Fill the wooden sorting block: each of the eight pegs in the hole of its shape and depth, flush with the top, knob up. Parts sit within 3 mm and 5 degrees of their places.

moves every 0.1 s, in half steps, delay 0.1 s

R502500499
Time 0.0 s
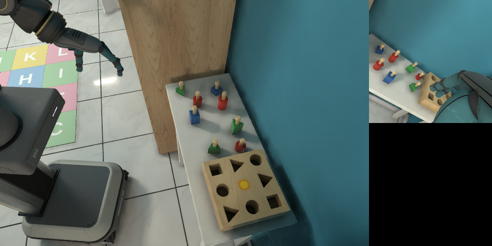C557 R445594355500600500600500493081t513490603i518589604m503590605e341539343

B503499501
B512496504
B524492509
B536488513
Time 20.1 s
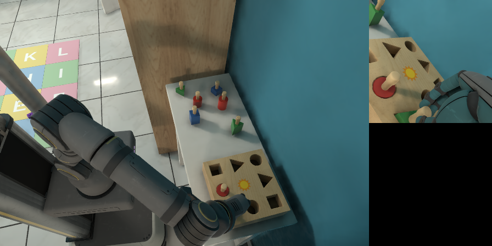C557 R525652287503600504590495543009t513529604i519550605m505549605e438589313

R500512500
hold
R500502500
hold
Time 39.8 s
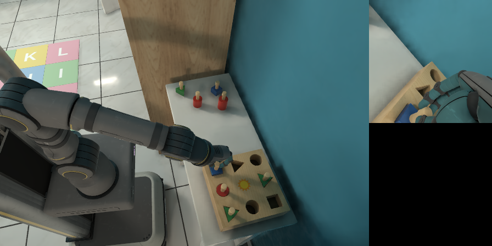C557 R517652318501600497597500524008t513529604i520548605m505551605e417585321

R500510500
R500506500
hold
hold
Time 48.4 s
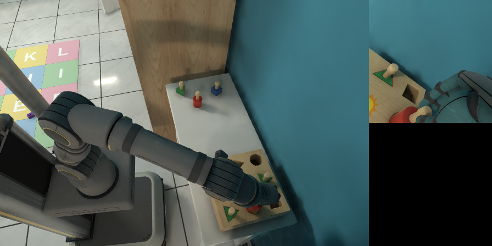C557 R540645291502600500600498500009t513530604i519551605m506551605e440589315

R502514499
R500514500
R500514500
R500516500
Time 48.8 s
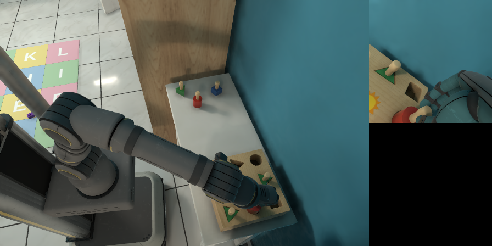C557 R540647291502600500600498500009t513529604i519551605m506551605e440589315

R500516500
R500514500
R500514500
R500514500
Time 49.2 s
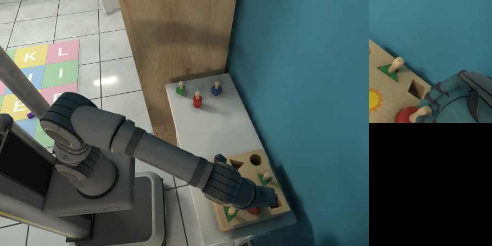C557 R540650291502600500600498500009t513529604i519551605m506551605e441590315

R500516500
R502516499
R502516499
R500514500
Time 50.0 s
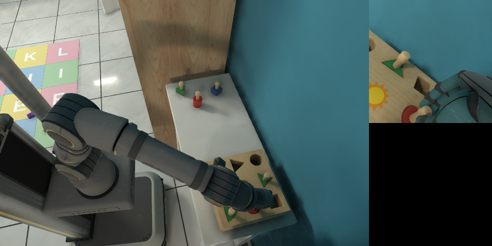C557 R540654291502600500600498500009t513529604i519551605m506550605e441590315

Rt500505499i500497499m500497499
R500498500t500501500i500499500m500499500
R500496500t500499500i500501500m500501500
R500492500t500499500i500502500m500502500
R500478503500498500500t500498500i500502500m500502500
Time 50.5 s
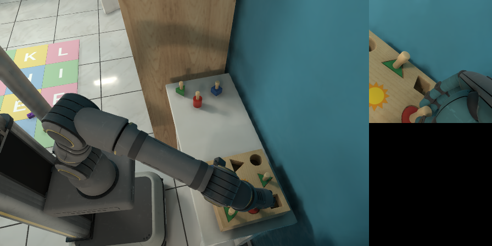C557 R540654291502600500600498500011t513528604i520552606m506551605e441590315

R496462511500496500500t500498500i500503500m500503500
R485450544500494500500t500492500i500508500m500508500
R474448582500490500500t500491500i500508500m500508500
R462460616500488500500t500492500
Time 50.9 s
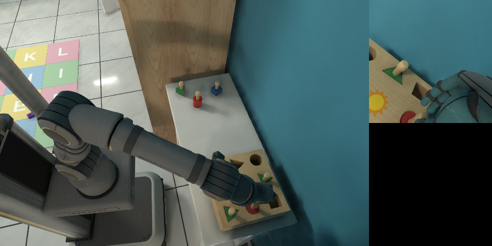C557 R539648294502600500600498502021t512523604i520557605m506557605e440589316

R457476633501488502500m500503500
R455488639501488502500
R454496642500488503500
R453502643500486503500
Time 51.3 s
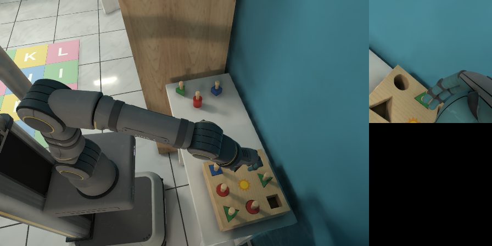C557 R532644315502600500600498509031t512518604i520561605m506561605e430586320

R453504643500486500500
R452508642500486500500
R452508642501488502500
R454510642501488502500
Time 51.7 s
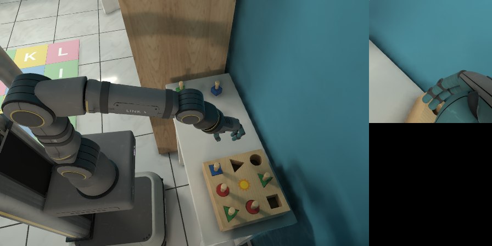C557 R524645339501600499599499517032t512517604i520561605m506561605e422585323

R454512642501488502500
R454514642501486502500
R453516641501486502500
R453518641501486502500
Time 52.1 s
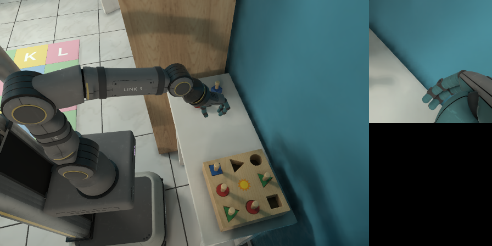C557 R516647362501600500597499523032t512517604i520561605m506561605e419585325

R454520638501488502500
R458522624500488500500
R465524604500488500500
R475524574502490499500
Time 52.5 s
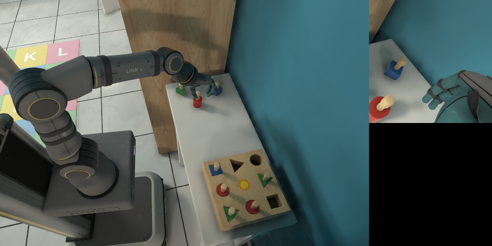C557 R508650383500600499595500530032t512517604i520561605m506561605e422585327

R485524546503492500500
R494518522
hold
hold
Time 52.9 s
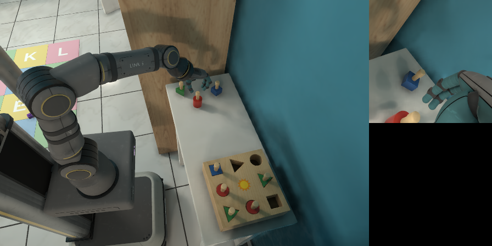C557 R505654391500600500594500534032t512517604i520561605m506561605e426586329

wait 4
R502498496
hold
hold
hold
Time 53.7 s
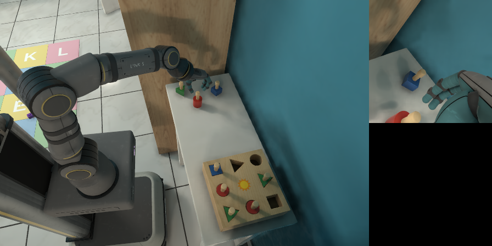C557 R506654391500600500594500534032t512517604i520561605m506561605e426586329

hold
R500518500t500506500i500494500m500494500
R500534500t500512500i500488500m500489500
R500538500498500501500t500512500i500488500m500488500
R502530499t501504499i500498499m500498499
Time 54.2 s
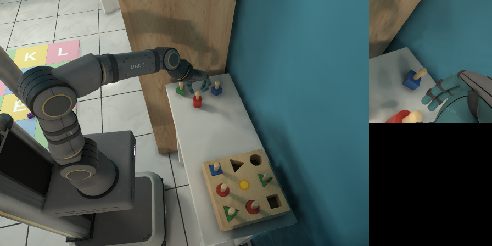C557 R506655391500600500594500534027t512520605i520559606m506559605e427586329

Rt501500500i500497500m500498500
Rt500502499i500497499m500498499
Rt500507498i499494499m499495499
Rt501512497i499493498m499494498
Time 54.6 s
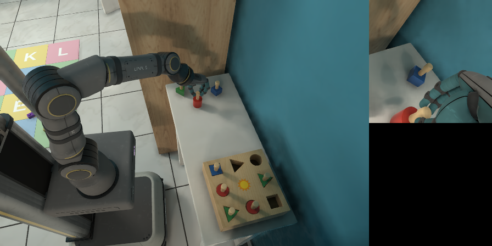C557 R506660391500600500594500534012t513527604i520551606m506551605e428586329

Rt501512496
Rm500495498
Ri499494498
Rt501510497
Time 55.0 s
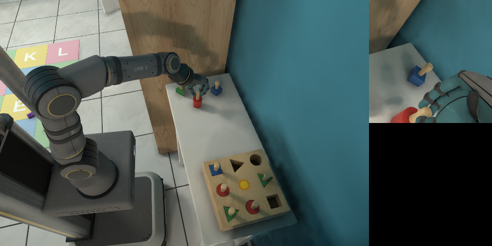C557 R506660391500600500594500534008t513529604i520549605m505550605e428586329

R504492495
R508480487
R522468466500502500500
R541460434500506500500
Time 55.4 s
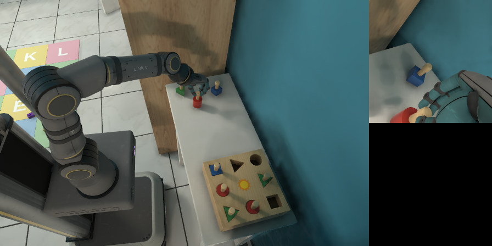C557 R506659391500600500594500534008t513529604i520549605m505550605e428586329

R560456407500508500500
R570454390502510499500
R574454382502510499500
R574456379500510500500
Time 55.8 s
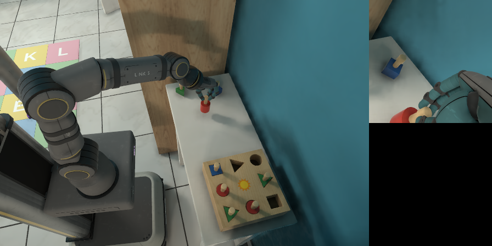C557 R513654381500600500595500531008t513529604i520549605m505550605e426586327

R577458379500510500500
R577460379500510500500
R576460378500510500500
R576462378499510498500
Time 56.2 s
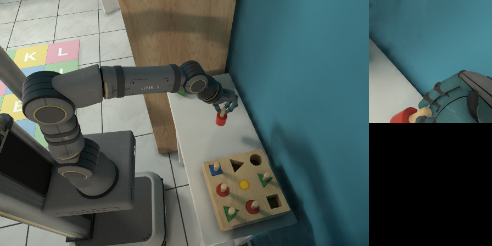C557 R526646360500600500597500525008t513529604i520549605m505550605e429586325

R576466378499510498500
R577474377499510498500
R572486386500510500500
R564500399500510500500
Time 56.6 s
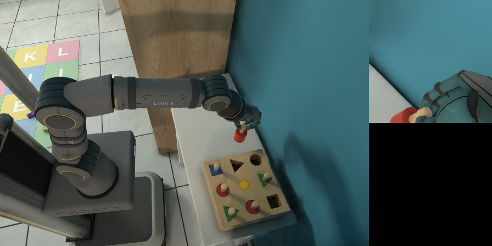C557 R539640340500600500598500520008t513529604i520549605m505550605e436588322

R548514424500508500500
R529522453500506500500
R513522478
R506514491500502497500
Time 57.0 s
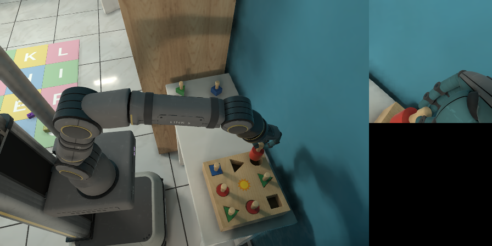C557 R548641326499600500599500515008t513529604i520549605m505550605e444591319

hold
hold
hold
hold
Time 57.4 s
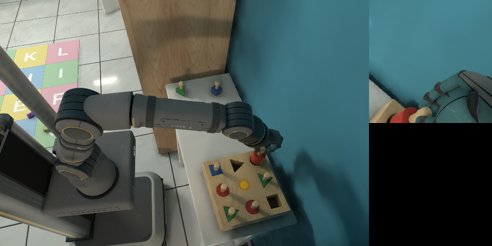C557 R548643325501600500599499514008t513529604i520549605m505550605e444591319

hold
hold
R498500501
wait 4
R500500500
R500504500
R500508500499500498500
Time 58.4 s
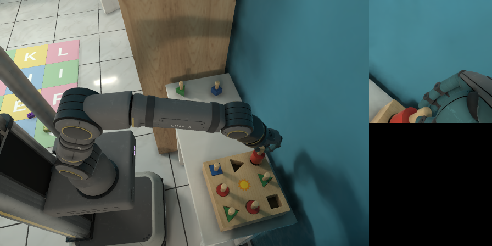C557 R548643326501600500599499514008t513529604i520549605m505550605e444591319

R500512500
R500514500
R500514500
R500514500
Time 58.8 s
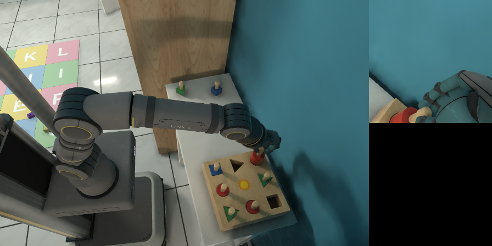C557 R548645326501600500599499514008t513529604i520549605m505550605e444591319

R502514499
R502516499
R499516498
R499516498e501500492
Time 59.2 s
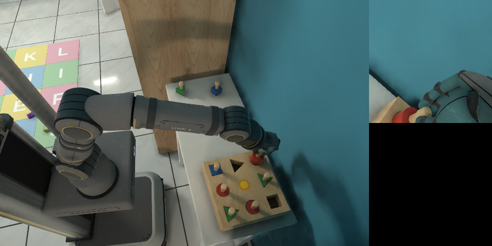C557 R548648326501600500599499514008t513529604i520549605m505550605e444591319

R500514500
R502514499
R500514500
R499514498t502511497i498493498
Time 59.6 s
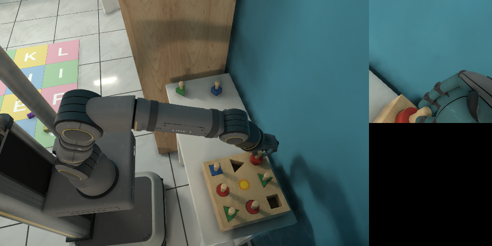C557 R548650326501600500599499515008t513529604i520549605m505550605e445591318

R500514500
R500514500
R502516499
R502516499
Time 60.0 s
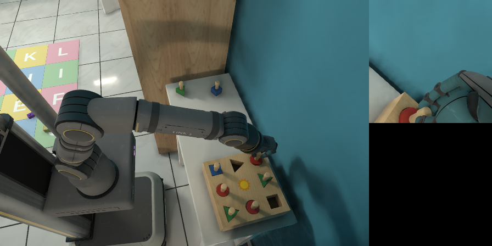C557 R548653326501600500599499514009t513529604i520549606m505550605e445591318

hold
R500506500
hold
hold
Rt501510497i499494497
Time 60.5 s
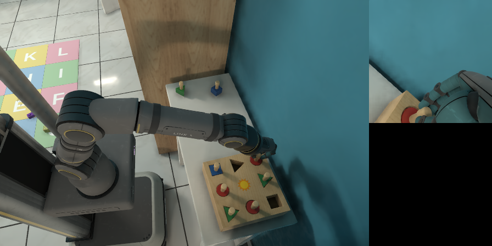C557 R548654326502600500599498514008t513529604i520549606m505550605e445591318

R500500500t501504499i499497499m500498499
R500498500t500499500i500501500m500501500
R500492500t500499500
R500482503t500498500i500502500m500502500
R497470510500498500500t500498500i500502500m500502500
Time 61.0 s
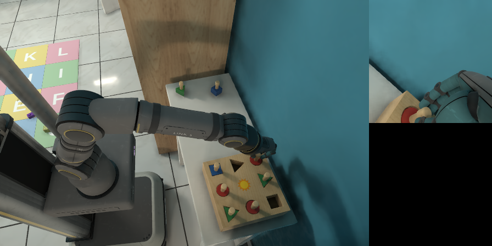C557 R548654326501600500599499514011t513527604i520550606m505551605e445591318

R489466541500494500500t500496500i500504500m500504500
R479470578500492500500t500491500i500510500m500509500
R472480609500490500500i500510500
R466490624501490502500i500507500m500506500
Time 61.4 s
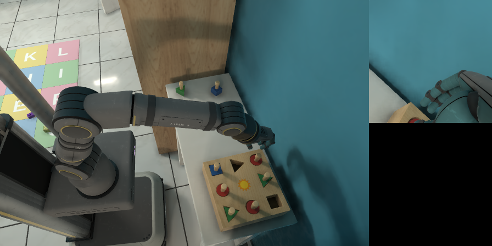C557 R547649331501600500599499517020t512523604i520555606m505555605e443590319

R465496629501488502500
R464502632501488502500
R464504632500488500500
R463508631500488500500
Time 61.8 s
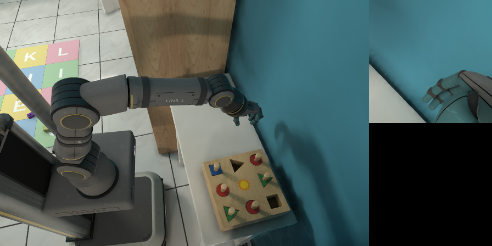C557 R541648352501600500597499523032t512517604i520562606m505561605e440589324

R463508631500488500500
R463512631501488502500
R464512632501488502500
R464514632501488502500
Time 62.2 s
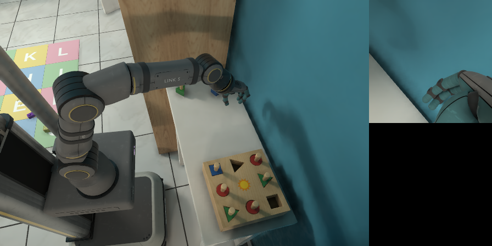C557 R534650376501600500595499530032t512517604i520562606m505561605e441589329

R465516629500488500500
R466518624500488500500
R469522608500490500500
R475526589501490502500
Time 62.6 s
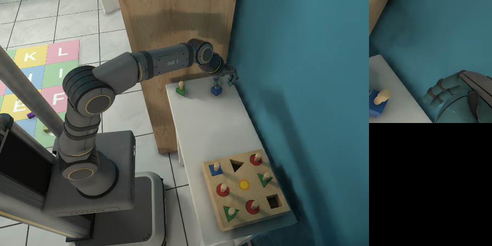C557 R529652394500600500593500535032t512517604i520562606m505561605e444592335

R483526560501492502500
R491522534503492500500
R496514515
hold
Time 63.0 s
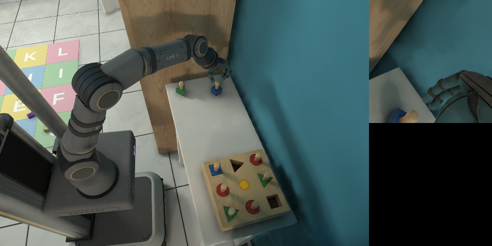C557 R525657407500600500591500540032t512517604i520562606m505561605e447594340

R500502500500500500500
hold
hold
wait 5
R500516497t500506500i500493500m500495500
